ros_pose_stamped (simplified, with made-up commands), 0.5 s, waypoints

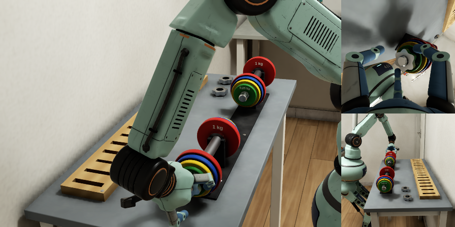R 305 174 69, -2 -75 -67, 3 -67 74, 73, tips 0 -42 146, 40 22 146, -40 21 146. Base. Camera 1 927 635, 36 -83 -42, -93 -37 -6
pose: {position: {x: 0.3047, y: 0.1741, z: 0.0690}, orientation: {x: 0.913, y: 0.011, z: -0.017, w: 0.408}}
gripper: {position: 0.0726}
thumb: {thumb_x: 0.0000, thumb_y: -0.0422, thumb_z: 0.1460}
index: {index_x: 0.0400, index_y: 0.0216, index_z: 0.1463}
middle: {middle_x: -0.0397, middle_y: 0.0215, middle_z: 0.1465}
base: {forward: 0.0000, left: 0.0000, turn_left: 0.000}

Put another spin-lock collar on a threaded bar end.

pose: {position: {x: 0.3065, y: 0.1964, z: 0.1290}, orientation: {x: 0.910, y: 0.040, z: -0.079, w: 0.405}}
gripper: {position: 0.0725}
thumb: {thumb_x: 0.0000, thumb_y: -0.0439, thumb_z: 0.1462}
index: {index_x: 0.0385, index_y: 0.0218, index_z: 0.1468}
middle: {middle_x: -0.0387, middle_y: 0.0225, middle_z: 0.1465}
base: {forward: 0.0000, left: 0.0001, turn_left: 0.000}
